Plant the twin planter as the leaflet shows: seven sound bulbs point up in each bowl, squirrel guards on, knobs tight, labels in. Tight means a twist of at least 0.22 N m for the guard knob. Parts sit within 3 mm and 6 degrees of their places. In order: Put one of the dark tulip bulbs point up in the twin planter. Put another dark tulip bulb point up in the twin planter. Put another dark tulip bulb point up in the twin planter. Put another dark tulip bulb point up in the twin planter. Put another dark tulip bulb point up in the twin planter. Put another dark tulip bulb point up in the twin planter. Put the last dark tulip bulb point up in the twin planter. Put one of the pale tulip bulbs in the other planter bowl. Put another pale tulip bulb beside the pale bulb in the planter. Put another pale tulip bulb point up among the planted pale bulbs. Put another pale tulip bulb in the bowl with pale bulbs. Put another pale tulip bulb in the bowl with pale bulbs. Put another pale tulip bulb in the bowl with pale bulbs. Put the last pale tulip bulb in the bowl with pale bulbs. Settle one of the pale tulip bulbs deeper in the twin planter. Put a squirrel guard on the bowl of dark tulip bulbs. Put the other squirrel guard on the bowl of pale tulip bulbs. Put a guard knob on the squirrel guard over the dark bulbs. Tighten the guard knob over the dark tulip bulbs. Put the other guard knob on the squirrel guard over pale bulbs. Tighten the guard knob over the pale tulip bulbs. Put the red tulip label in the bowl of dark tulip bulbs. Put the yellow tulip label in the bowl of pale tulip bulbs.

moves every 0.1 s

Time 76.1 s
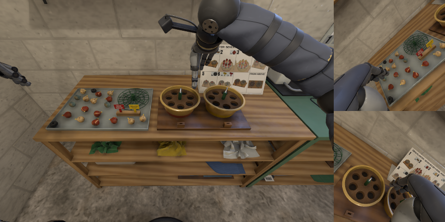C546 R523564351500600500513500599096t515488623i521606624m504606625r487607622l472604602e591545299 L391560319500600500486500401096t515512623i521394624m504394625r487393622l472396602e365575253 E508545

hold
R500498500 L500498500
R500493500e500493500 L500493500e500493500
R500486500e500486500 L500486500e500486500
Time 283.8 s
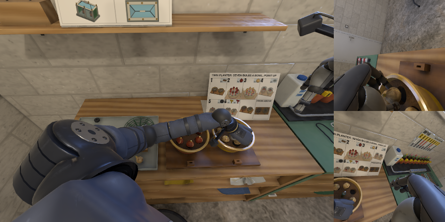C548 R591563315500600500568500573096t515488623i521606624m504606625r487607622l472604602e615544233 L587649332530588537420502560016t516474624i515432625m507455563r490457556l478458551e478620320 E543547

hold
L501501500500504499500
L501503500500509499500
L500505501500511499500
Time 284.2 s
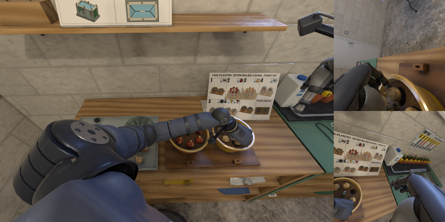C548 R591563315500600500568500573096t515488623i521606624m504606625r487607622l472604602e615544233 L588650332534587535425503566016t516474624i515432625m507455563r490457556l478458551e478620320 E543547

L500505501500510499500
L500506501
L500506500500502500500
L500504499
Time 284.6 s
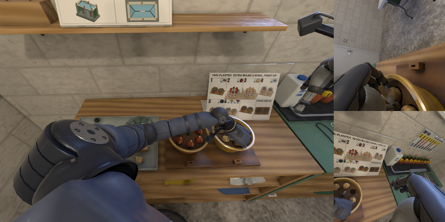C548 R591563315500600500568500573096t515488623i521606624m504606625r487607622l472604602e615544233 L588652332537587532430503572016t516474624i515432625m507455563r490457556l478458551e478619321 E543547

hold
hold
Lt500492499i501509498
Lt500497499i500503499
Lt500501500i500499500
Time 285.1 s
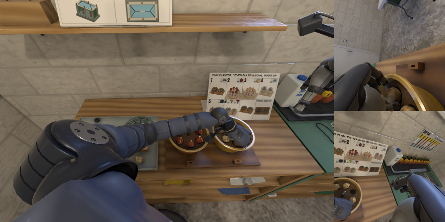C548 R591563315500600500568500573096t515488623i521606624m504606625r487607622l472604602e615544233 L588652332537587532430503572018t516475624i515431625m507455563r490457556l478458551e478619321 E543547

Lt500502500i500498500
Lt500503500i500497500
Lt500503500i500496500
Lm500500501r500500501l500500501
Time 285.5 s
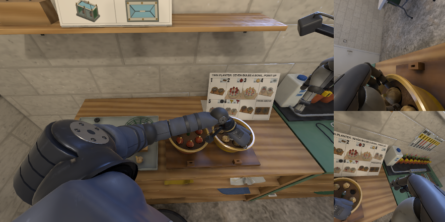C548 R591563315500600500568500573096t515488623i521606624m504606625r487607622l472604602e615544233 L588652332537587532430503572023t516478624i515427625m507455563r490457556l478458551e478619321 E543547

Lt500502500m500501505r500501502l500501504
L499498500m500502507r500502506l500501503
L499489500m500501506
L500480500m500500504r500501504l500500502
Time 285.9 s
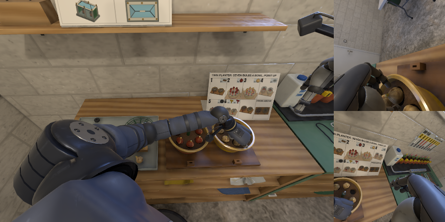C548 R591563315500600500568500573096t515488623i521606624m504606625r487607622l472604602e615544233 L587649332537587532430503572024t516480624i515426625m507456570r490459562l478459554e478619322 E543547

L501476500m499500504r500501503
L500480500r500500502l501502503
L500488500r500500502l501502503
Lt499500500m500500501r500500502l501501503
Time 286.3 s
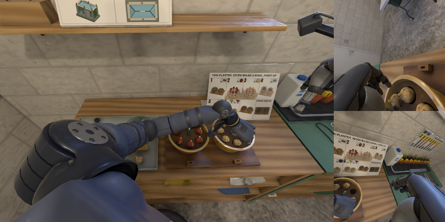C548 R591563315500600500568500573096t515488623i521606624m504606625r487607622l472604602e615544233 L588643332537587532430503572024t516480624i515426625m506457573r490460565l479461558e479617324 E543547

hold
hold
R500497500 L500497500m500500501
R500491500e500492500 L500491500e499490501
R500483500e500483500 L500483500e499481501
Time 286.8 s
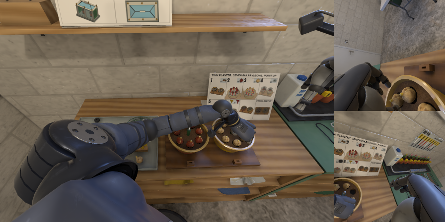C548 R591563315500600500568500573096t515488623i521606624m504606625r487607622l472604602e615544233 L588642332537587532430503572024t515480624i515426625m506457574r490460566l479461559e479616324 E543547

R499477499e500477500 L500477499e500477501
R499473499e499475500 L499474499e501478501
R500475499e499477500 L499475499e500478501
R500478500e500479500 L500478500e500479500
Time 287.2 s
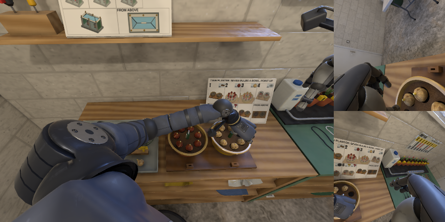C548 R591561315500600500568500573096t515488623i521606624m504606625r487607622l472604602e615543233 L588641332537587532430503572024t515480624i515426625m506457574r490460566l479461559e479616325 E543547

R500480500e500480500 L500480500e500479500
R500483500e501481500 L500483500e500480499
R500491500e501488499 L500491500e499486498
L500498500
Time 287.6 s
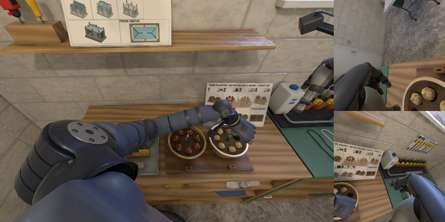C548 R591563315500600500568500573096t515488623i521606624m504606625r487607622l472604602e615544233 L588642332537587532430503572024t515480624i515426625m506457574r490460566l479461559e479616324 E543547

hold
hold
hold
L489496498499505501500t500502500i500499500
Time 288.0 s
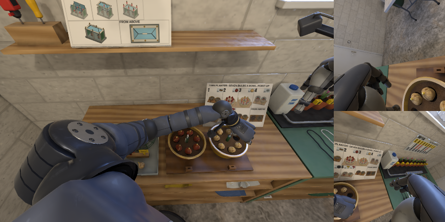C548 R591563314500600500568500573096t515488623i521606624m504606625r487607622l472604602e615544233 L588643332537587532430503572024t515480624i515426625m506457574r490460566l479461559e479616324 E543547

L476495496498510503500t500505500i500496500
L463500495497513504500
L454506493496515505500
L445511492496516506500
